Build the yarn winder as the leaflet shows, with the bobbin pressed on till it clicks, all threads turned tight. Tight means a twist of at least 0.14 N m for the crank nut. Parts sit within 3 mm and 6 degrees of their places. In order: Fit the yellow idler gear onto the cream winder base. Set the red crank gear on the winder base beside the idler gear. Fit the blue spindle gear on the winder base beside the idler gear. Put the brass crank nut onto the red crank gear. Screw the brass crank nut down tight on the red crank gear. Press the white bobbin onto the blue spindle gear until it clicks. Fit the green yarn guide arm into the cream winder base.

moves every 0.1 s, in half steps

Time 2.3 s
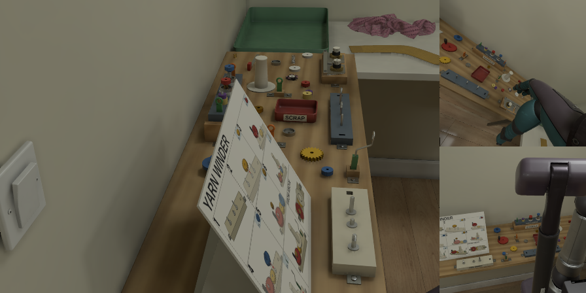C529 R610580621500600500402500522096t515488623i521606624m504606625r487607622l472604602e679483554

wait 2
Ri501500500r500489501l500498501
Ri502500500m501500500r500458494l502476507
Rm502500500r502436467l506446496
Rm502500500r503448447l507438468
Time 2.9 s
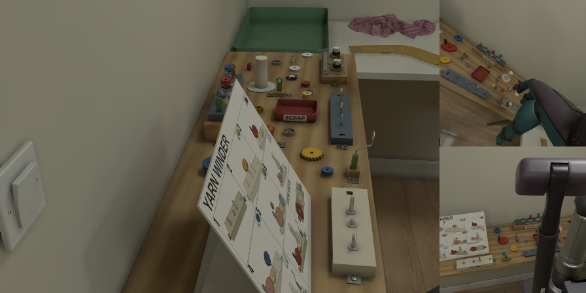C529 R610580621500600500402500522096t515488623i523605624m505606625r488564615l474578609e679483554

Ri501500500r502475456l504461454
Rl502488462
hold
Rt500501500i500499500m500499500r500501495l501501494
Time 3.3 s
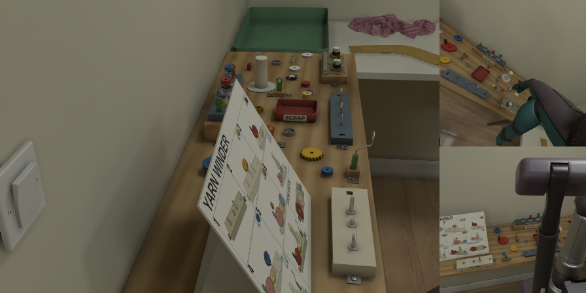C529 R610580621500600500402500522096t515488623i524605624m506606625r490539571l479539562e679483554

R495504492t500512501i500485501m500488500l500500498
R485512479i500485501
R468528457t500515501i500487500m500488500
R451544438500498500500t500507500i500496500m500489500
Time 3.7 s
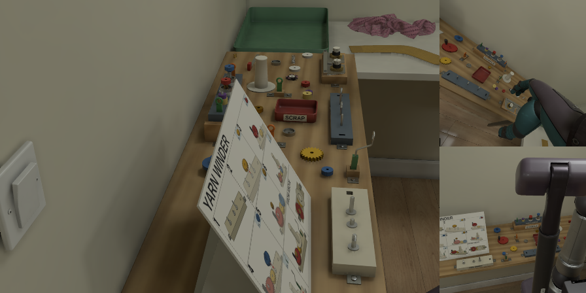C529 R608582618500600500402500522077t515500624i524590625m506594625r490540567l478539560e679483554

R437556422500496500500t500506500i500495500m500495500
R431560414500494500500t500504500i500497500m500495500
R428560410500492500500t500508500i500496500r500500499
R429560408500492500500t501522499i499490500m500490499r500500497l501500498
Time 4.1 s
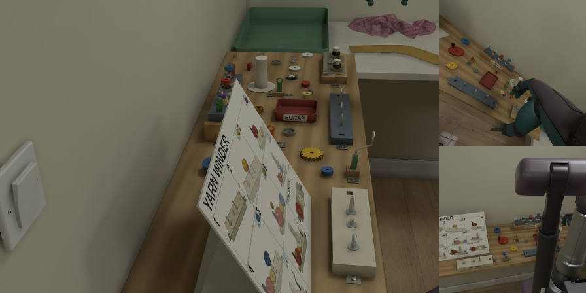C529 R597591604501600500402501519064t515507624i523586625m506587625r490540566l478539560e676484558

R429560408499492502500t500509500i500495500m500495499r500500499l501500499
R428562410501492503500t500495500i500502500m500501500r500500501l501500500
R430566411501492503500i501506500l500500501
R432570412500492500500r500500501
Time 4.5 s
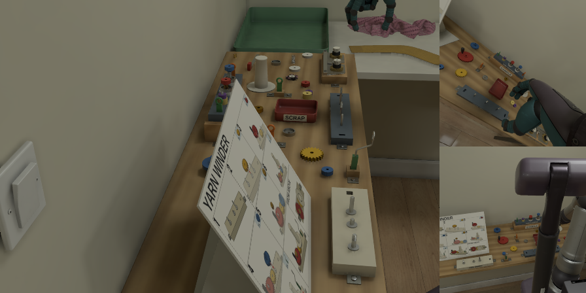C529 R584602588500600500401500514058t515511624i523584625m506585625r490540566l479539559e667486565

R432572415500492500500
R433574417500492500500
R435576418499492502500
R437578419501492503500
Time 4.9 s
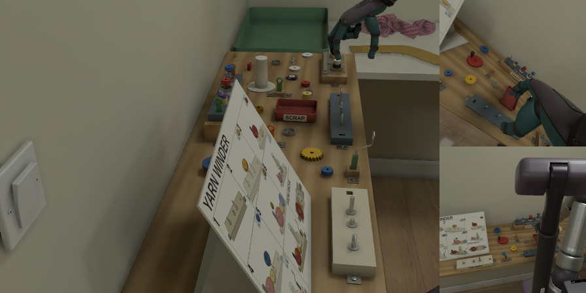C529 R572615574501600500400501510062t515508624i524585625m506586625r490540566l479539559e652493573

R437580419501492503500
R438582421501492503500
R438584421499492502500
R440584422500492500500e400586514
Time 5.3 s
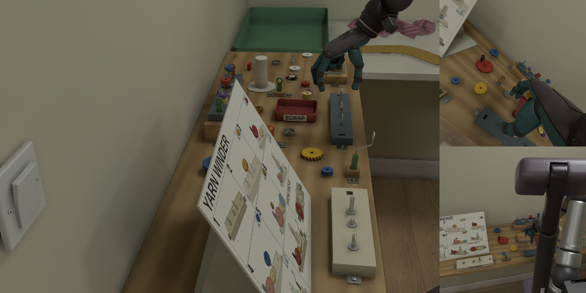C529 R561630560500600500400500505062t515508624i524585625m506586625r490540566l479539559e635505579

R439584423500492500500e402588504
R441586424500492500500e407592495
R445584429499494502500e415590486
R451578438e427584482
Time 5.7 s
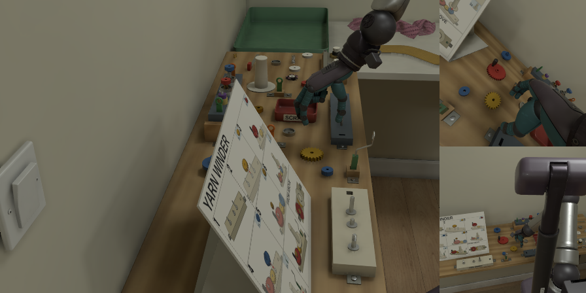C529 R551645547500600500400500500062t515508624i524585625m506586625r490540566l479539559e619520579

R465564453501498503500
R480548471
R493530489
hold
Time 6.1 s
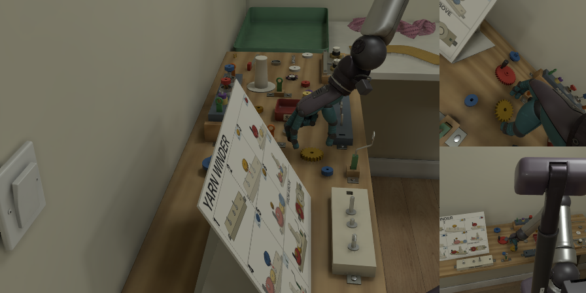C529 R546654541500600500400500499062t515508624i524585625m506586625r490540566l479539559e611530576

hold
R502498501
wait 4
R503496502
hold
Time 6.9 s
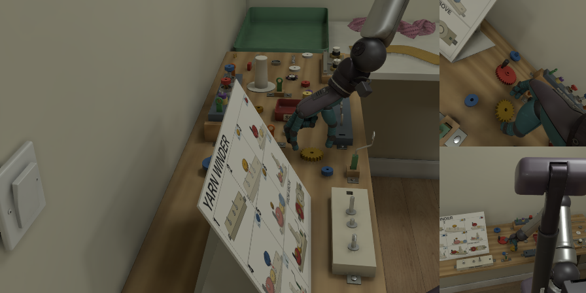C529 R546655541499600500400499499062t515508624i524585625m506586625r490540566l479539559e611530577

hold
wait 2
R502502501
R503506502
R503510502498500499500
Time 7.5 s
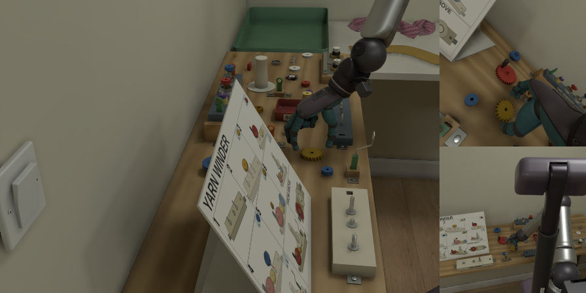C529 R546655541499600500400499499062t515508624i524585625m506586625r490540566l479539559e611531577

R503512502
R502512501
R502512501
R502512501
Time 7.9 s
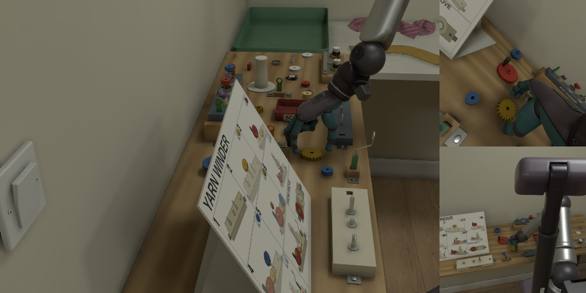C529 R546658541500600500400500499062t515508624i524585625m506586625r490540566l479539559e610533578

R503510499
R503510499
R502510501
R502512501
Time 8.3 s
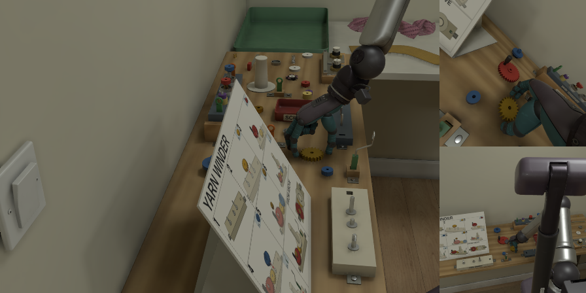C529 R546660541500600499400500499062t515508624i524585625m506586625r490540566l479539559e610534578

R502512501
R502510501
R503498502
hold
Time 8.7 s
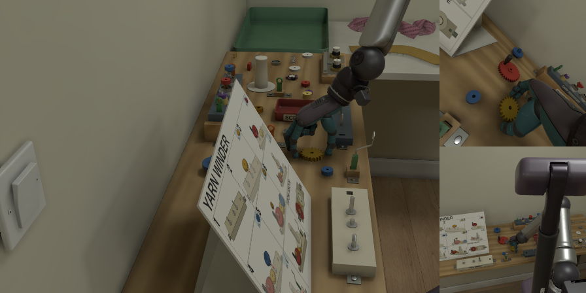C529 R546660541500600500400500499062t515508624i524586625m506586625r490540566l479539559e609535579

Rm501501501
hold
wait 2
Rt500511500i500489500m500489500
Rt500512500i500488500m500488500
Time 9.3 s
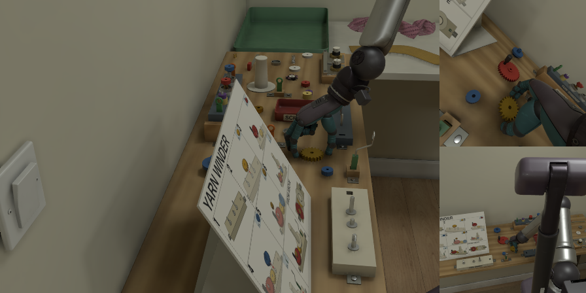C529 R546660541500600500400500499059t515510624i524584626m507585626r490540566l479539559e609535579

Rt500512500i500488500m500488500
Rt500501500i499500500m500502500
Rr500500498l500500498
Rr500500497
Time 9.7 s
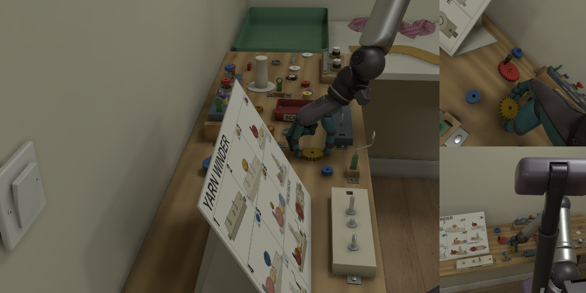C529 R546660541500600500400500499050t515514625i523580626m507579625r490540565l478539559e609535579

Rt501504499i500497499m500499499l500500498
Rr500501498l501501498
Ri500496500r500501498
Rt500503500
R502494501i500497500
R502488501
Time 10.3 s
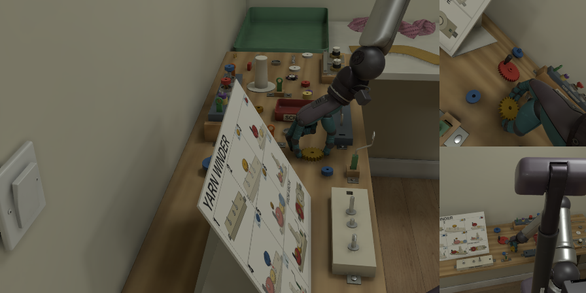C529 R546660541500600499400500499049t515514624i524578626m507578625r490541562l479540556e609535579

R501474498
R504456493
R505438480500498500500
R509418459500494500500
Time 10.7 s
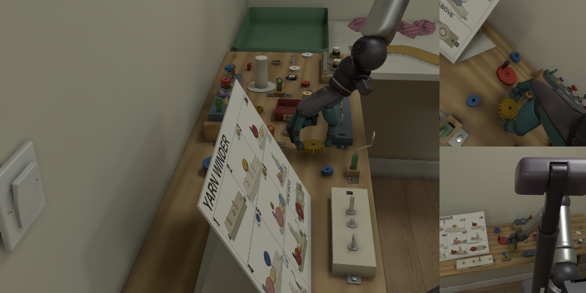C529 R546652539500600499400500499049t515514624i524578625m507578625r490541562l479540556e611529576

R510410433500490500500e528420430
R513410412500486500500e530422420
R514422399500484500500
R515434390500482500500
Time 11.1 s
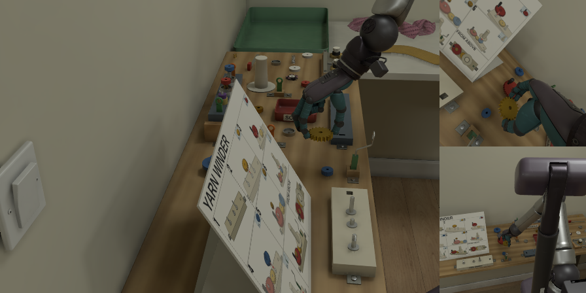C529 R548638525500600500400500491049t515514624i524578625m507578625r490541562l479540556e616516563

R515448383500482500500
R515460378500482500500e510476417
R516474374500482500500
R517488372500482500500
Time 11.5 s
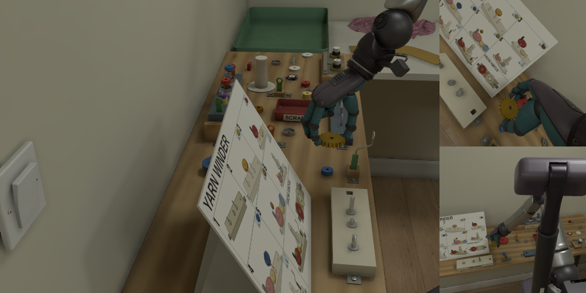C529 R550632503500600500402500480049t515514624i524578625m507578625r490541562l479540556e619510549

R517500372500482500500
R517512372500482500500
R517524375500482500500
R517536379499482502500
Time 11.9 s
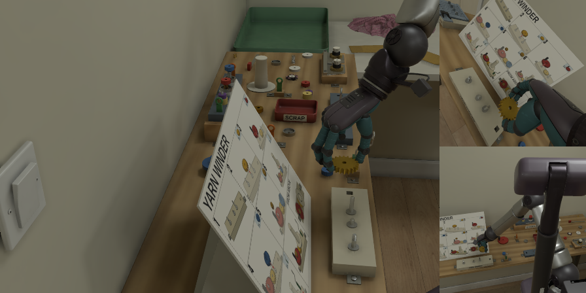C529 R553634481500600500405500470049t515514624i524578625m507578625r490541562l479540556e616514537

R514550392499484502500
R512562411
R509564435498494499500e464566462
R507556465t501504500m500499500
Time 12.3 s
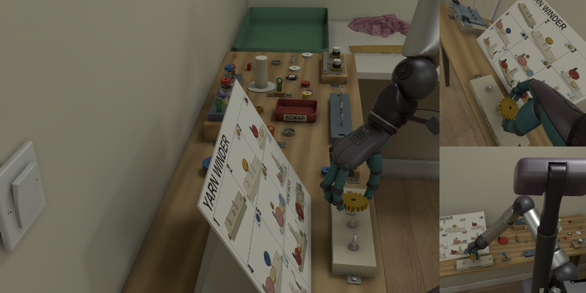C529 R554645466500600500407500464049t515514624i524578625m507578625r490541562l479540556e610524528

R504538486
hold
R502506501499500502500
hold
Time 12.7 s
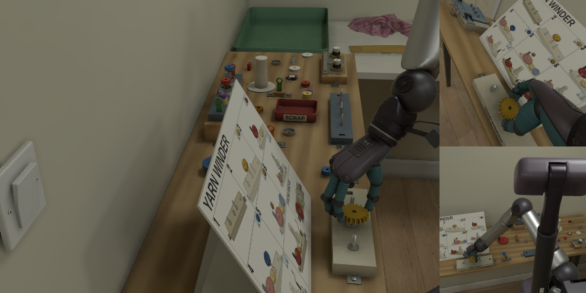C529 R554649465500600499407500463049t515514624i524578625m507578625r490541562l479540556e608528527

hold
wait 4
R503498502502500501500
R502500504504500500500
R501502503
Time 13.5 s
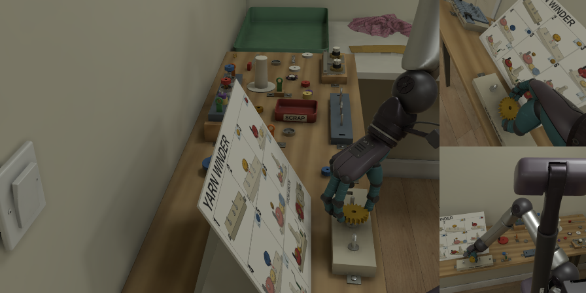C529 R554649465500600500407500463049t515514624i524578625m507578625r490541562l479540556e608529526

R501504503
R502506501
R503506502
R503506502
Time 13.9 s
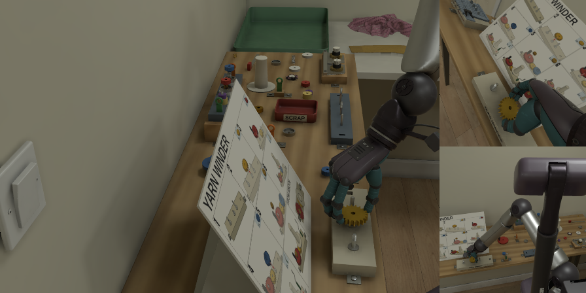C529 R554650466500600501407500464049t515514624i524578625m507578625r490541562l479540556e608529526

R503508502
R502510501
R502512501
R502512501
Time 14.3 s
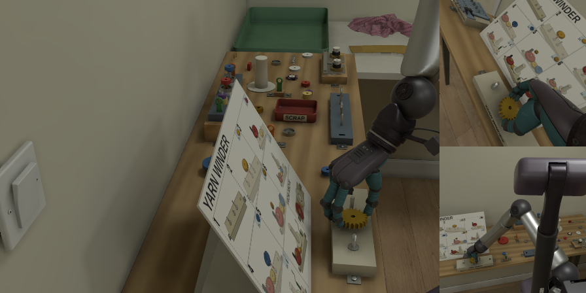C529 R554652466500600501407500463049t515514624i524579625m507578625r490541562l479540556e607531525

R503510502
R503508502
hold
hold
